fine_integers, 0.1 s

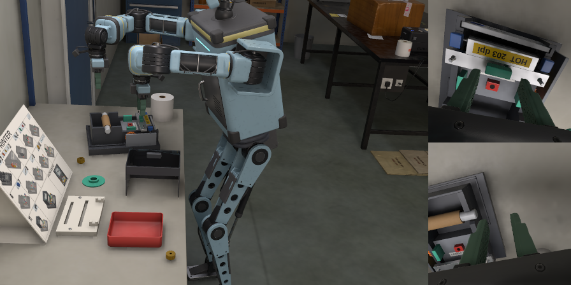R 506 -219 202, 0 0 -100, -5 -100 0, 30. L 352 -66 140, 0 0 -100, 0 100 0, 52. Base. Camera 730 1852 959, -31 -84 -44, -95 31 7
50640,-21874,20171,31360,-832,-35,2983,35236,-6649,14010,8,31378,-56,5240,0,0,0

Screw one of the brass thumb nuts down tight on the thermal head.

50604,-21856,20054,31359,-825,-58,2983,35378,-5038,16933,-4683,31031,-38,5240,-2,9,0
